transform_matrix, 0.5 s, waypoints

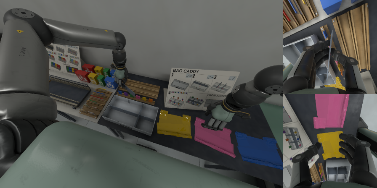R 400 -264 932, 0 0 -100, -100 0 0, 50, tips 0 -35 145, 23 33 146, 0 33 146, -23 33 146. L 531 292 893, -6 6 -100, 90 -44 -8, 0, tips 0 9 144, 23 -6 146, 0 -6 146, -23 -6 146. Base. Head 17 54. Camera 124 21 1421, 55 17 -82, 29 -96 0
right matrix: -0.003 -1.000 -0.003 0.400 -1.000 0.003 -0.002 -0.264 0.002 0.003 -1.000 0.932; gripper: 0.050; thumb: 0.000 -0.035 0.145; index: 0.023 0.033 0.146; middle: 0.000 0.033 0.146; ring: -0.023 0.033 0.146
left matrix: 0.442 0.895 -0.056 0.531 0.897 -0.439 0.060 0.292 0.029 -0.076 -0.997 0.893; gripper: 0.000; thumb: 0.000 0.009 0.144; index: 0.023 -0.006 0.146; middle: 0.000 -0.006 0.146; ring: -0.023 -0.006 0.146
base: 0.000 0.000 0.000
head: 0.299 0.951

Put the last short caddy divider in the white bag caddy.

right matrix: -0.003 -1.000 -0.003 0.400 -1.000 0.003 -0.003 -0.265 0.003 0.003 -1.000 0.932; thumb: 0.000 -0.035 0.144; index: 0.023 0.033 0.147; middle: 0.000 0.033 0.147; ring: -0.023 0.033 0.147
left matrix: 0.867 0.499 0.000 0.465 0.496 -0.861 0.111 0.258 0.055 -0.096 -0.994 0.892; thumb: 0.000 -0.014 0.131; index: 0.023 0.008 0.140; middle: 0.000 0.007 0.140; ring: -0.023 0.006 0.140
head: 0.296 0.953
